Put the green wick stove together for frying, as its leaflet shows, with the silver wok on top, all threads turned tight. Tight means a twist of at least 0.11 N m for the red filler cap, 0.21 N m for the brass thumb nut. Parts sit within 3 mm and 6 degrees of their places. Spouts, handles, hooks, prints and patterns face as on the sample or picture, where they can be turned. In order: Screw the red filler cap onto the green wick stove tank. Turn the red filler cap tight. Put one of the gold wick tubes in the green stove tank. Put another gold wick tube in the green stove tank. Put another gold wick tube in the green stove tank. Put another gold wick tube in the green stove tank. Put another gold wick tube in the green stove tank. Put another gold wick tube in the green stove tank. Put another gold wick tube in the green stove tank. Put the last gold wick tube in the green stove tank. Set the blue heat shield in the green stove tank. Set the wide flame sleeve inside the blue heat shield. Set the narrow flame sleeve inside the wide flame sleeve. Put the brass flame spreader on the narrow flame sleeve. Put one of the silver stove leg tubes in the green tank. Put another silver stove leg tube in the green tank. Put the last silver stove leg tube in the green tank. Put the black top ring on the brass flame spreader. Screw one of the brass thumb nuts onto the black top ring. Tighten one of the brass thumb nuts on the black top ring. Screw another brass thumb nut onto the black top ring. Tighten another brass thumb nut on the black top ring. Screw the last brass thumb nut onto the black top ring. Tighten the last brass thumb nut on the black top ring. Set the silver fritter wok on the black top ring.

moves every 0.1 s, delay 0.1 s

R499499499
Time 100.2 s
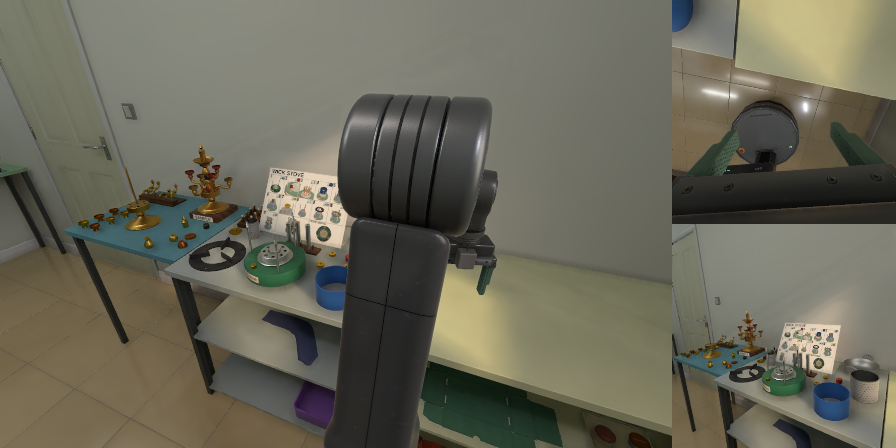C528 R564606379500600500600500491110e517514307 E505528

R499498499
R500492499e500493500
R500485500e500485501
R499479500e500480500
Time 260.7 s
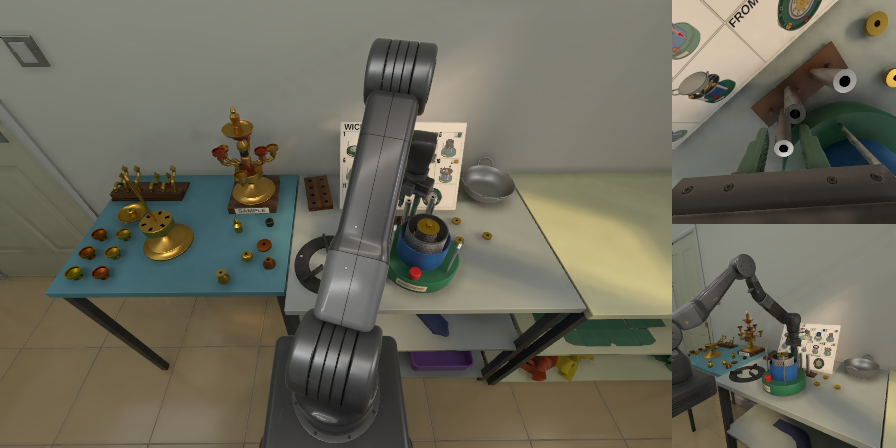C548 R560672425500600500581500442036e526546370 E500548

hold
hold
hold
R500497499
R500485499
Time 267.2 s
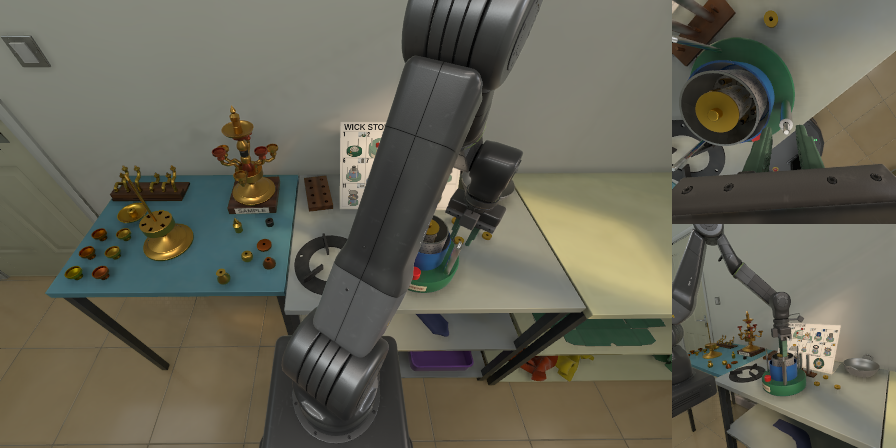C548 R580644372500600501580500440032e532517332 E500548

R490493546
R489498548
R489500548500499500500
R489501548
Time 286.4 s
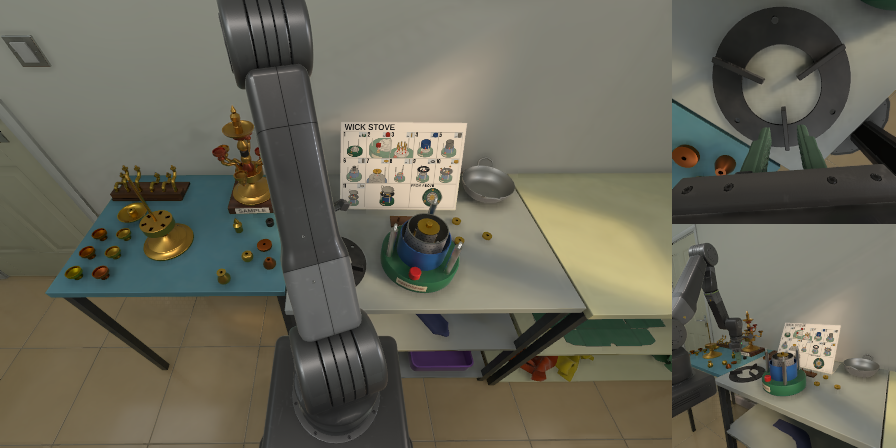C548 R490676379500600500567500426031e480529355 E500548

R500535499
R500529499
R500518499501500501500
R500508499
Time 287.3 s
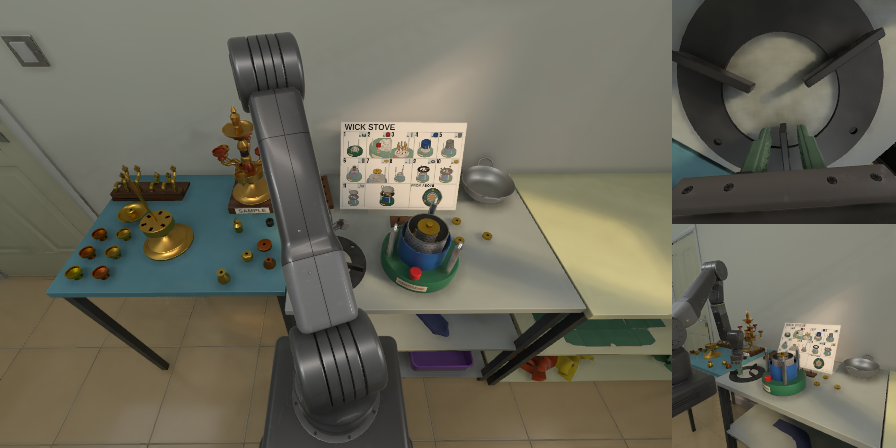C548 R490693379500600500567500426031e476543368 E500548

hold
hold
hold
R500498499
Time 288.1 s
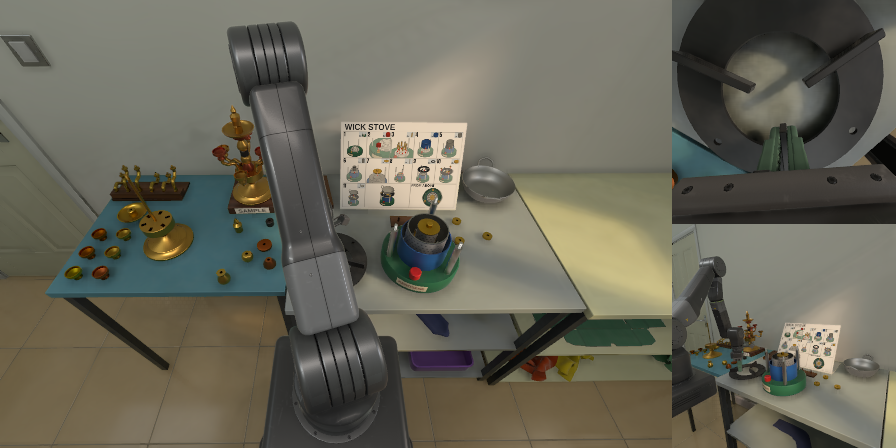C548 R490687379499600500568500427007e478539365 E500548

R505473501
R504482500500499499500
R502491500
hold
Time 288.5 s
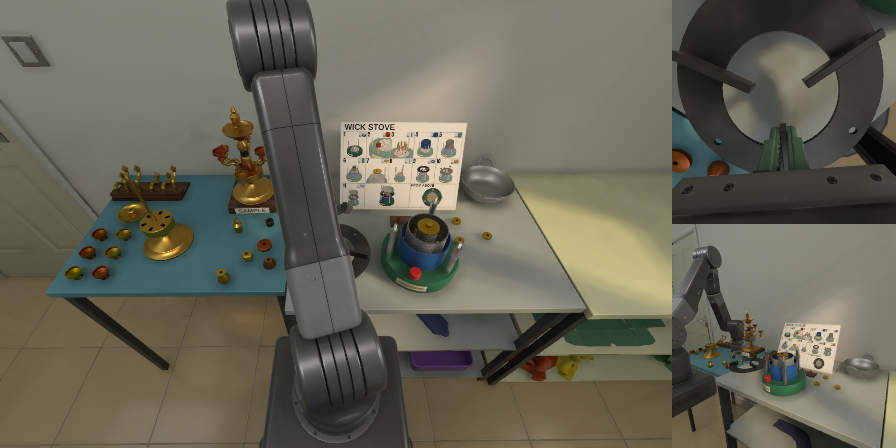C548 R492678379500600500570500428007e482530357 E500548

hold
hold
R504488502501499500500
R507476506501498499500
R511464511501497499500
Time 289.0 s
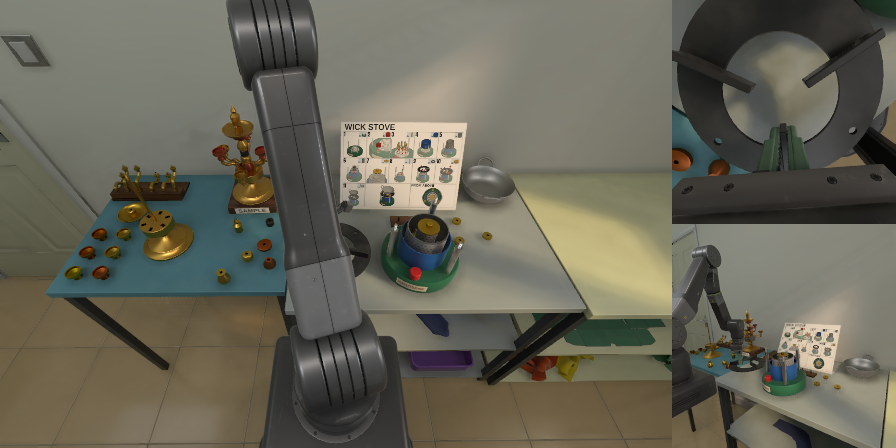C548 R493676380500600500570500429007e483528355 E500548

R514455515501496500500
R517450517500495500500
R519450515500495499500
R524453512501495499500
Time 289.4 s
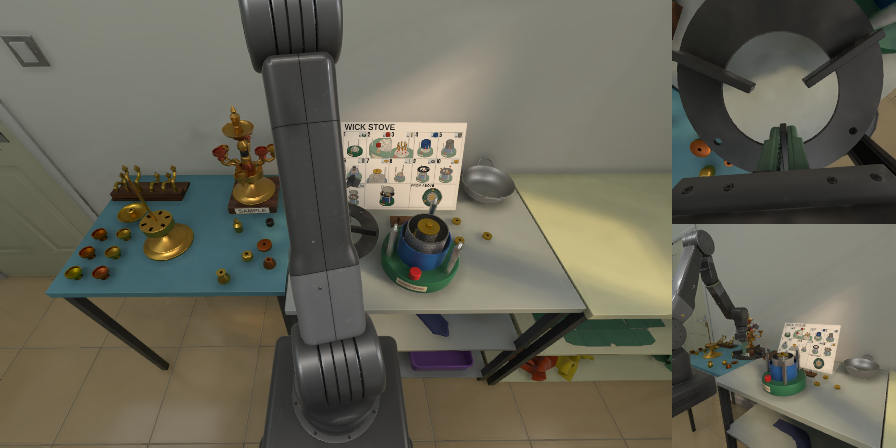C548 R498658386500600500574500433007e491518342 E500548

R531457508501494500500
R541466502501493500500
R548476496501492499500
R552486491500492499500
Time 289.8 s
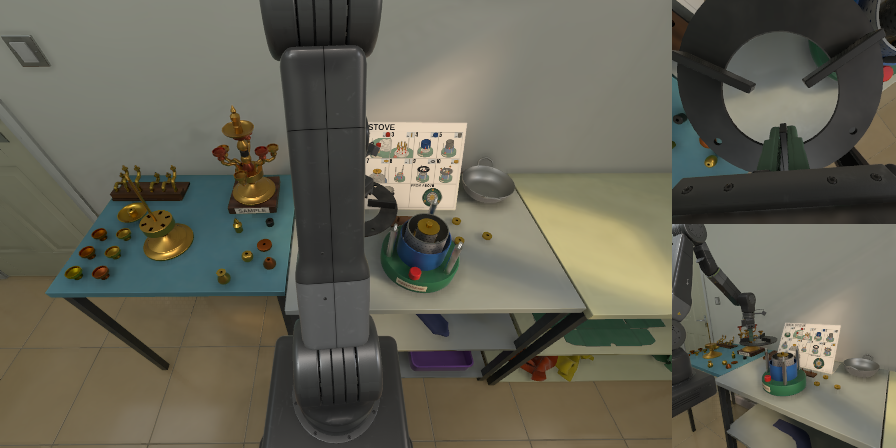C548 R512640390499600500580501440007e499512330 E500548

R553492488500492499500
R553494487501492499500
R553495486501492499500
R553496486500493499500
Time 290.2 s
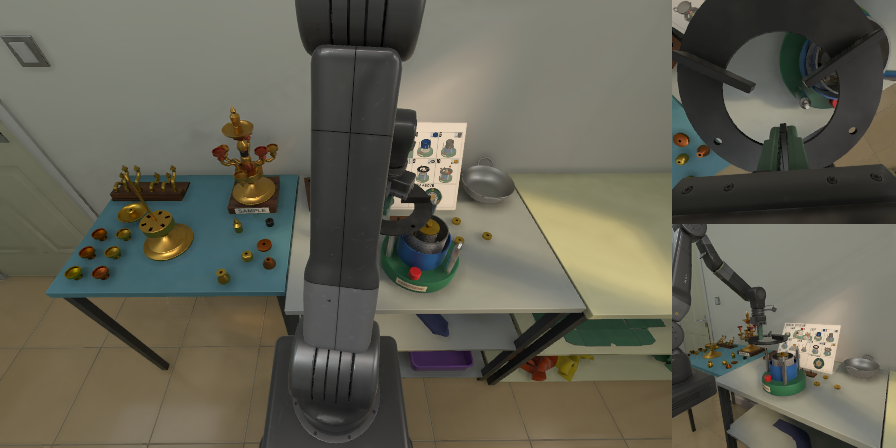C548 R534636385499600500587501451007e508510327 E500548

R551497487500493499500
R544500489500493499500
R535505491501495499500
R520509495501497499500
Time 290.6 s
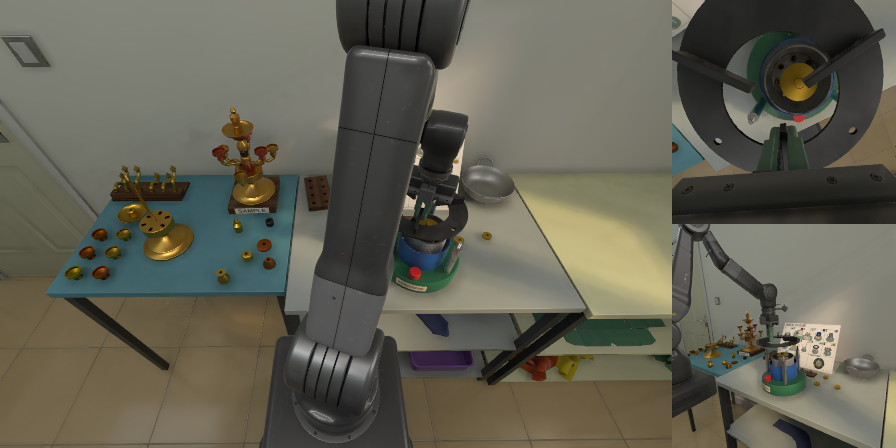C548 R556635380499600500592501461007e517511327 E500548

R507510497
R500506499
hold
R499499499
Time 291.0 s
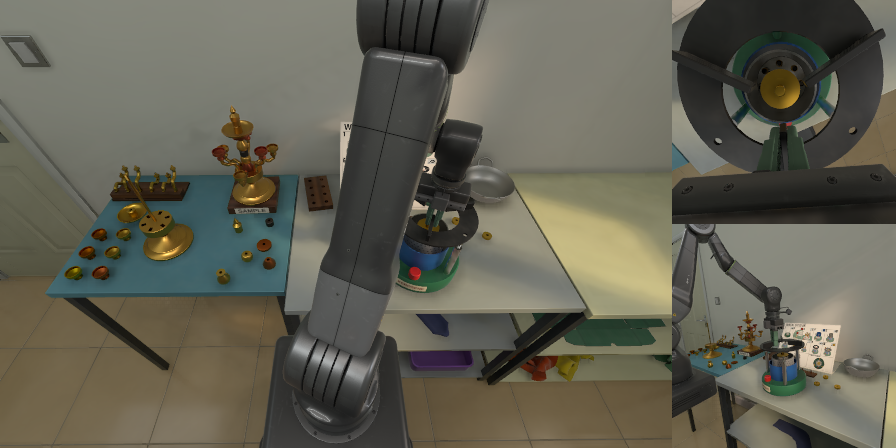C548 R562639378500600500593500464007e521513329 E500548

hold
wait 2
R498498500
hold
hold
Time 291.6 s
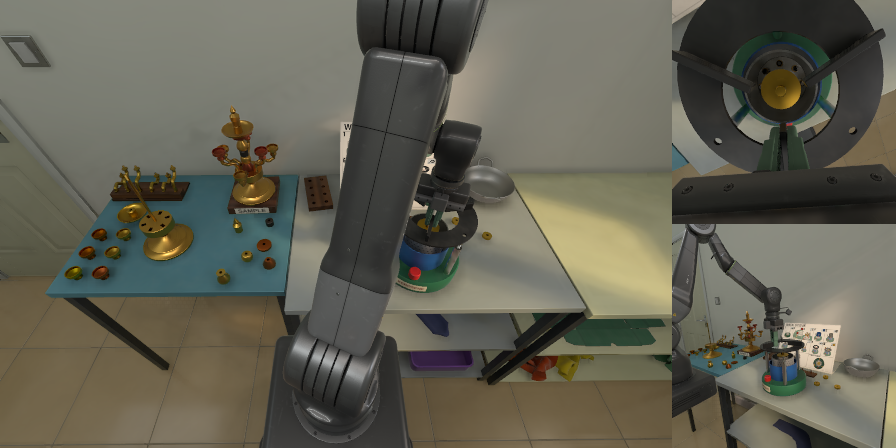C548 R561639379500600500593500463007e521513330 E500548

R499498499
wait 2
R499505499
R499512499500500500500
R500512499
R500509500
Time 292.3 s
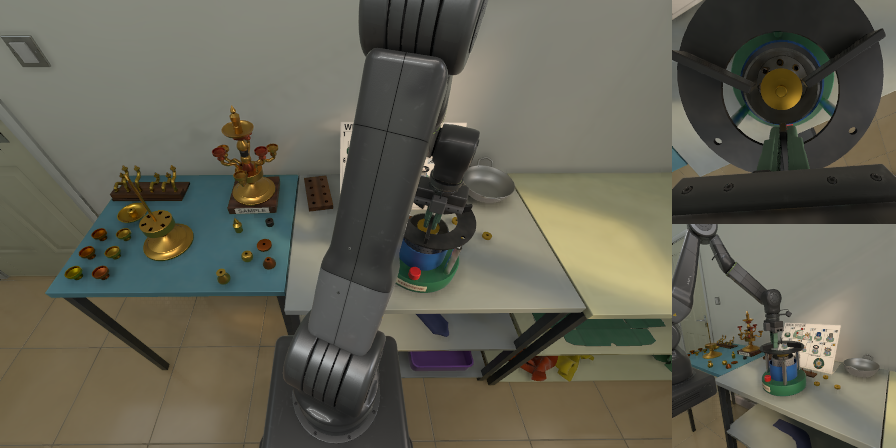C548 R561642379500600499593500463007e522514332 E500548

R499507499
R499506499
R499507499
R499508499
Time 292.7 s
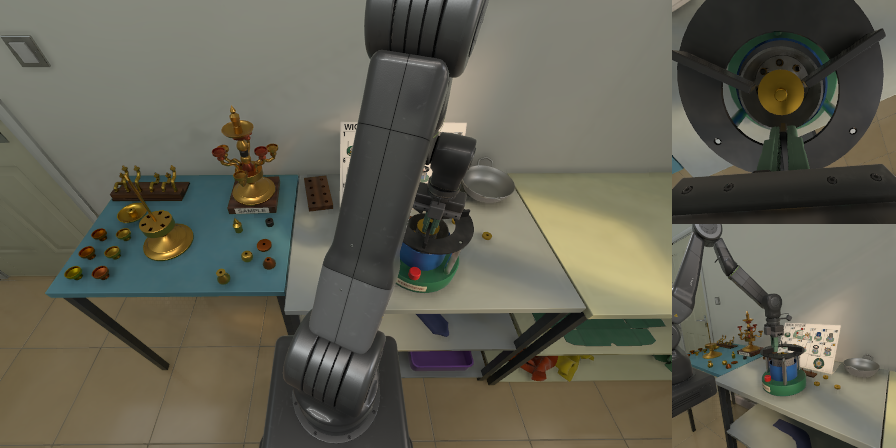C548 R561647379500600499593500463007e523516335 E500548

R499507499
R500505499
R500502499
hold
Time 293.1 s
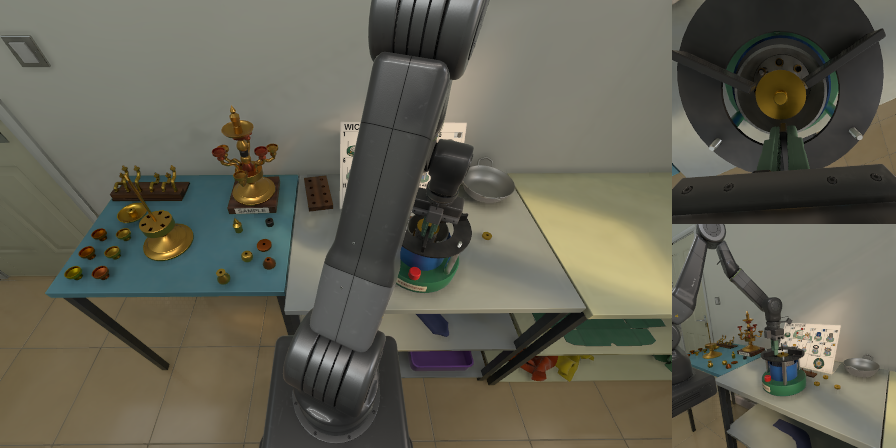C548 R561650379500600500593500464007e524518337 E500548

hold
hold
hold
R499501499499500500513
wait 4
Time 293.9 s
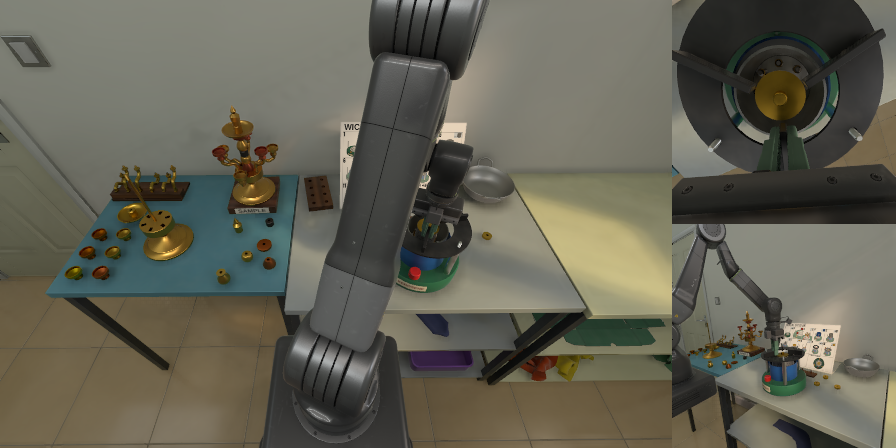C548 R562651379500600500593500463007e524518338 E500548

hold
R499492499
R499480499
R505474506500500500526
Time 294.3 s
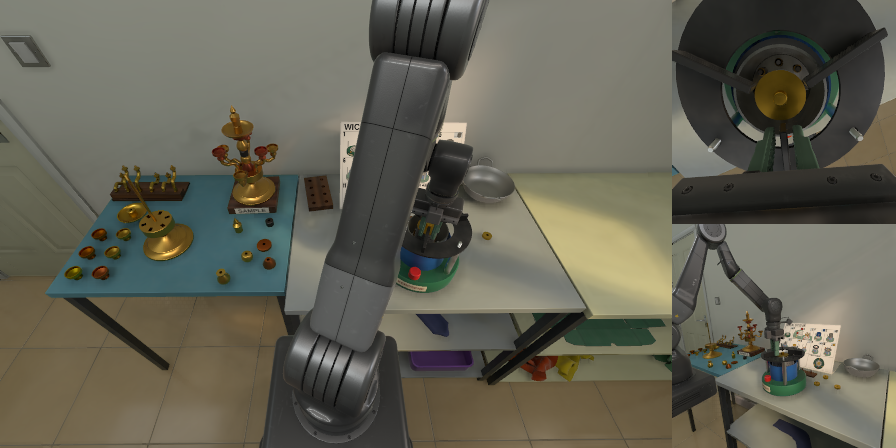C548 R561650379500600499593500463020e524518337 E500548

R516475518501499500500
R526484529500497500500
R533494536500497500500
R536500541500497500500
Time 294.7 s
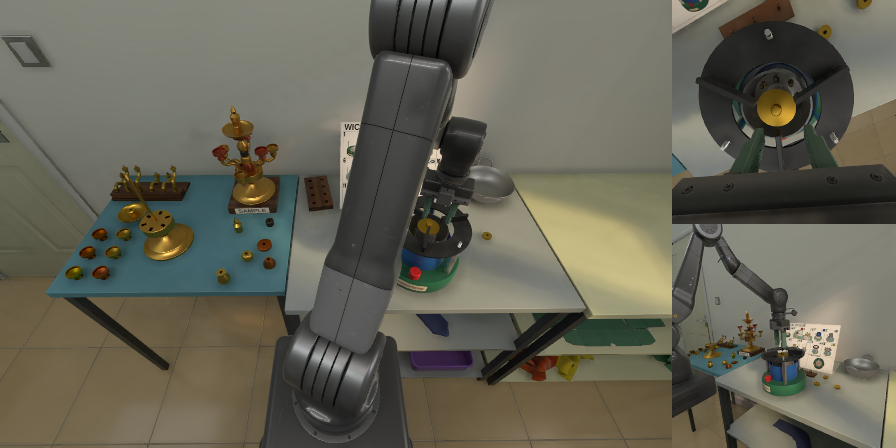C548 R568640386500600499594500465046e525517336 E500548

R537502542500497500500
R536506541501496500500
R536510539501496499500
R533517537501497499500
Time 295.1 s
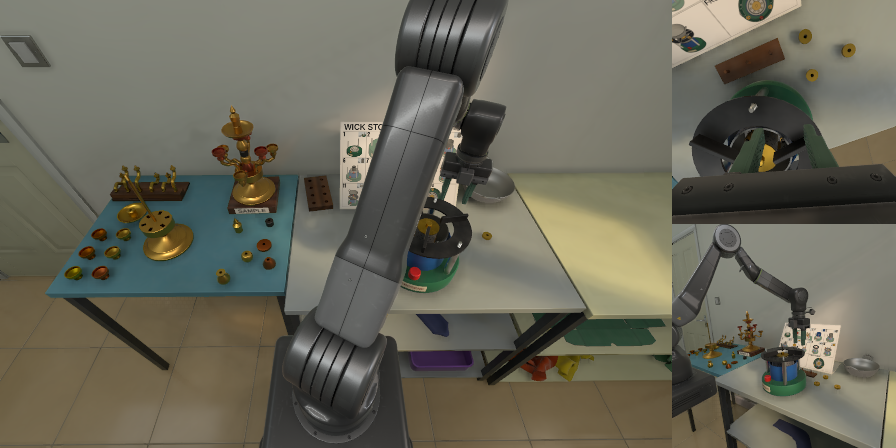C548 R584642404499600499595501470046e535528348 E500548

R529527534501498500500
R525537528501498500500
R521544523501498499500
R516548519501498499500
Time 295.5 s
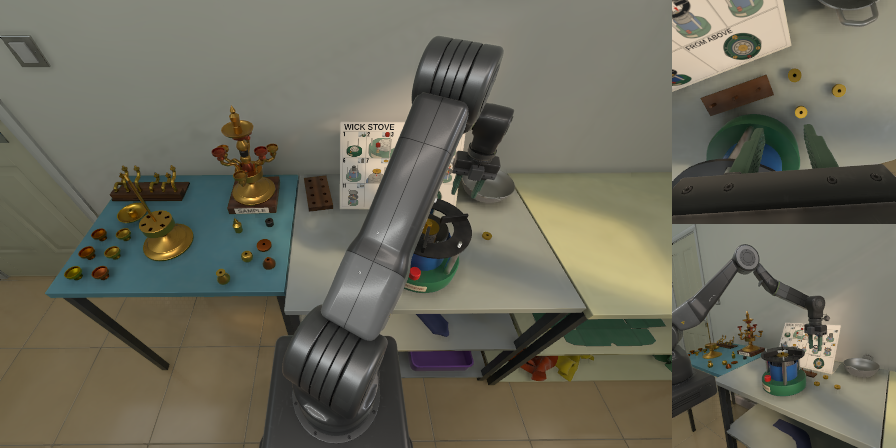C548 R598653419499600500597501474046e545545361 E500548

R514550516
R512547513500499499500
R509541511
R505531507501499500500
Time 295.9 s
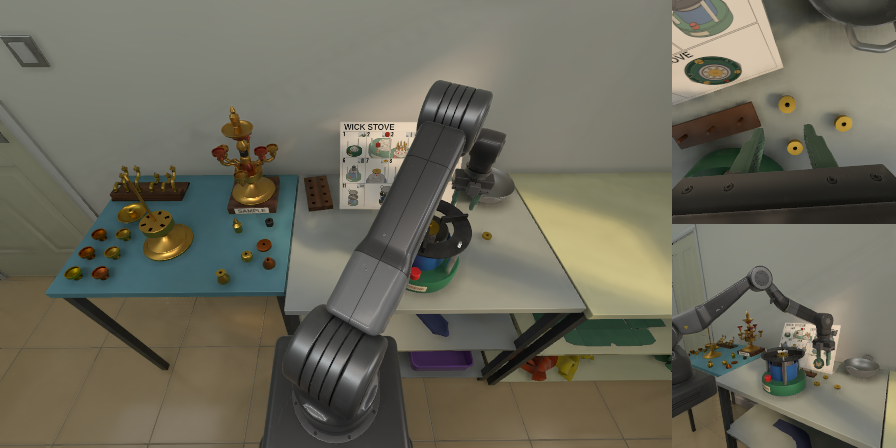C548 R605675427500600499597500476046e552564371 E500548

R502520502
R500510500
R499504499
hold
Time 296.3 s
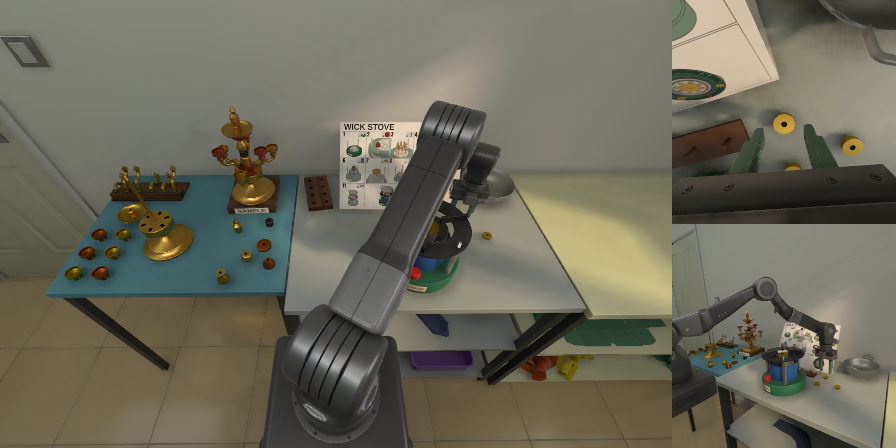C548 R606685429499600500597501477046e554573374 E500548

R499499499
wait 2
R499509499
R499519499
R499520499
